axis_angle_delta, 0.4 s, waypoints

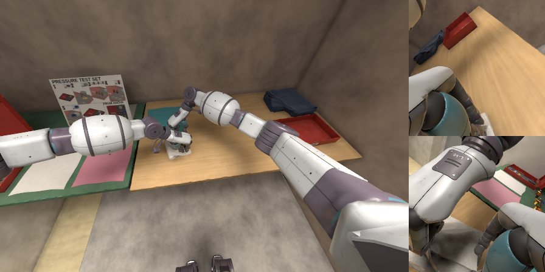R 710 78 59, -10 0 -100, -29 96 3, 16, tips 21 33 153, 23 83 155, 8 54 93. L 613 49 37, 10 -2 -100, -16 99 -4, 0, tips 22 -44 154, 25 -65 155, 9 -56 78. Base. Camera 155 -9 699, 64 -7 -77, -12 -99 0

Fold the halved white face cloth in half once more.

right position: -0.1 1.4 0.5; rotation: -0.91 -0.33 -0.26 5.4; gripper: 1.6; thumb: 0.0 0.0 0.0; index: 0.0 0.0 0.0; middle: 0.0 0.0 0.0
left position: 0.0 0.0 0.0; thumb: 0.1 -1.8 -0.6; index: 0.2 1.7 -0.6; middle: 0.0 0.0 0.0
base: 0.0 0.0 0.0
